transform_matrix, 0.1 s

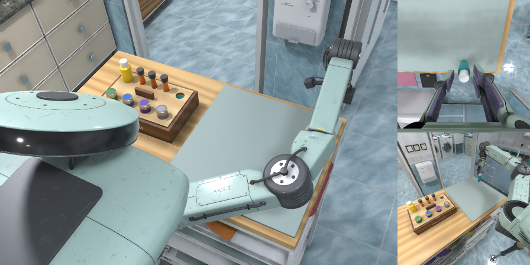R 737 -313 102, 0 0 -100, 100 1 0, 41. Base. Camera -110 -421 997, 55 36 -75, 47 -88 -8
matrix: -0.008 1.000 0.000 0.737 1.000 0.008 -0.002 -0.313 -0.002 0.000 -1.000 0.102; gripper: 0.041
base: 0.000 0.000 0.000

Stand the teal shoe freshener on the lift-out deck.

matrix: -0.009 1.000 0.001 0.737 1.000 0.009 0.000 -0.313 0.000 0.001 -1.000 0.082
